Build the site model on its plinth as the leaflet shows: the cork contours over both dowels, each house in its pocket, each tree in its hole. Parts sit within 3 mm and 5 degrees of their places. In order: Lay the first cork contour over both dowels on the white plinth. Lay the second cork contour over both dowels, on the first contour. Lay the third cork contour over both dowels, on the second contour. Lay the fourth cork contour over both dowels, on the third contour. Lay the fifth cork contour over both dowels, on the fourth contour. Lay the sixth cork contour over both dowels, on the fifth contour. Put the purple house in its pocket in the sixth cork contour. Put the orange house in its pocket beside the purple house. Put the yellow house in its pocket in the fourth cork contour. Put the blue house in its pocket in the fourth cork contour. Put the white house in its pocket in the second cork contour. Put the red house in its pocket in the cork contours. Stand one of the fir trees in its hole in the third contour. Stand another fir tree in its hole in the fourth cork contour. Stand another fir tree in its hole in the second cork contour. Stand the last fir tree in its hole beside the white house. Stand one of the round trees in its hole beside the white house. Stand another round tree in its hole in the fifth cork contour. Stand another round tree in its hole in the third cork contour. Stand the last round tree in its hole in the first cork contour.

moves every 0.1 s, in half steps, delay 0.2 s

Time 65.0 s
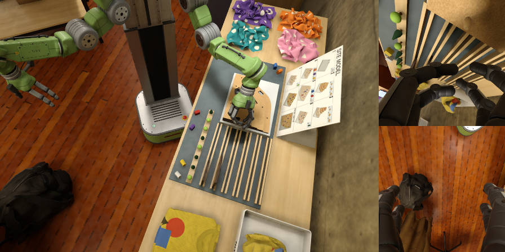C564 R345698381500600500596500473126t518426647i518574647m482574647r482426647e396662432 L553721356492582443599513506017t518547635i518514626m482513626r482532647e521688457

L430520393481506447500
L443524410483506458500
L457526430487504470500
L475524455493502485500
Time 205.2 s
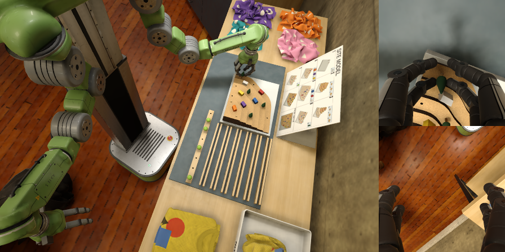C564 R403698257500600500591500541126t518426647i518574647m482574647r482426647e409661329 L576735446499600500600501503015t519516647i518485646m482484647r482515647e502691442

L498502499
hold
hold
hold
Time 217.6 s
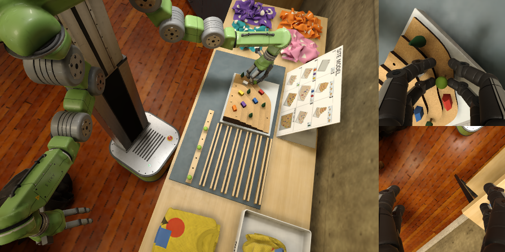C564 R403698257500600500591500541126t518426647i518574647m482574647r482426647e409661329 L589735435477596488590526535018t519517647i518483647m482483647r482517647e527666441

Lt500506500i500495500m500497499r500503500
Lt500511500i500490500m500491499r500509500
Lm500489499r500511500
hold
Li500497500m500496501r500504500
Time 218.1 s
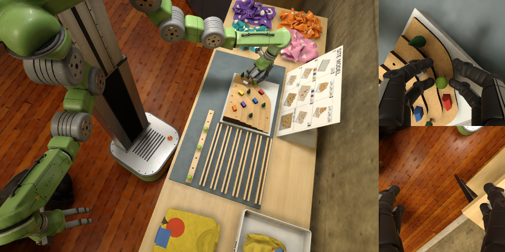C564 R403698257500600500591500541126t518426647i518574647m482574647r482426647e409661329 L589735435477596488590526535035t519526647i518475647m482476646r482524647e527666441

hold
L498494499
L498488499
L494476498501496498500
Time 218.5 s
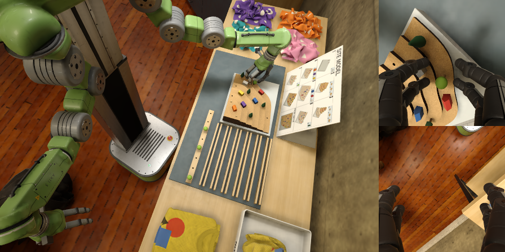C564 R403698257500600500591500541126t518426647i518574647m482574647r482426647e409661329 L589735435477596488590526535039t519528647i518473647m482472647r482528647e527666441

L490460492501492498500
L481444483503480497500
L467432467506464496500
L450438450508448494500
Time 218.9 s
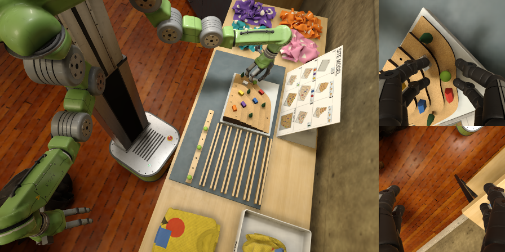C564 R403698257500600500591500541126t518426647i518574647m482574647r482426647e409661329 L588728433479597487588524542039t519528647i518473647m482472647r482528647e523664440

L438452436511436493500
L430470427513426494500
L430488422514422496500
L430498422515420499500e426512474
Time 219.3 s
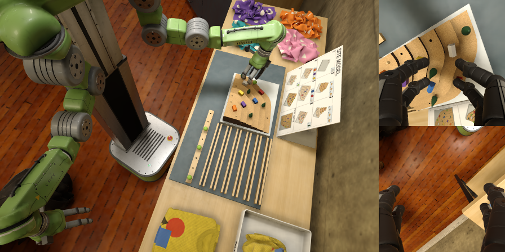C564 R403698257500600500591500541126t518426647i518574647m482574647r482426647e409661329 L577718421491599488563515576039t519528647i518473647m482472647r482528647e506664435

L432502423517420500500e437518476
L432502423516420502500e451518476
L432502423516422503500e464512477
L432502423514422507500e476504477
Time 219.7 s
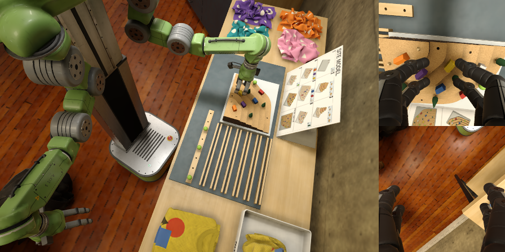C564 R403698257500600500591500541126t518426647i518574647m482574647r482426647e409661329 L563717405497600497512503599039t519528647i518473647m482472647r482528647e492667431

L432502423514420509500e488496474
L432504423513420511500e495492473
Re500502500 L434510424511420512500e499490472
L433522425510420514500
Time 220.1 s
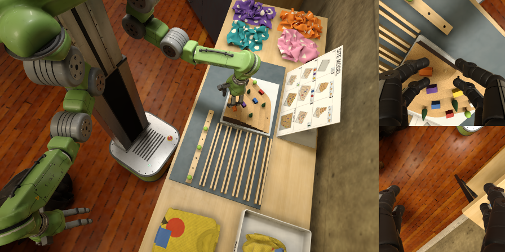C564 R403698257500600500591500541126t518426647i518574647m482574647r482426647e409661329 L548718389492600505457492590039t519528647i518473647m482472647r482528647e488667426

L433536425507420515500e500494477
L435548426505422517500e501510479
L435560431502424518500
L445562440501434515500
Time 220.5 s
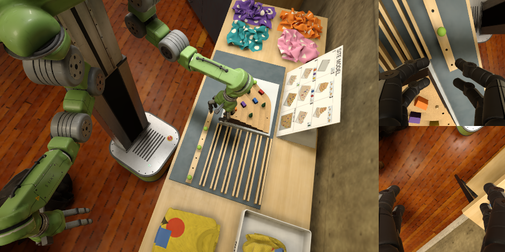C564 R403698257500600500591500541126t518426647i518574647m482574647r482426647e409661329 L534724373479598503417481553039t519528647i518473647m482472647r482528647e488666421

L457556453500448511500
L472544471500466506500
L486528486499482504500
L495514496497492501500
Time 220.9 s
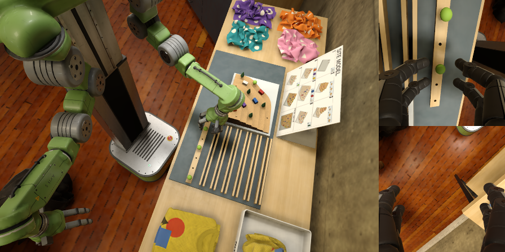C564 R403698257500600500591500541126t518426647i518574647m482574647r482426647e409661329 L525736363472596496406473518039t519528647i518473647m482472647r482528647e487669419

hold
L499500502
hold
hold
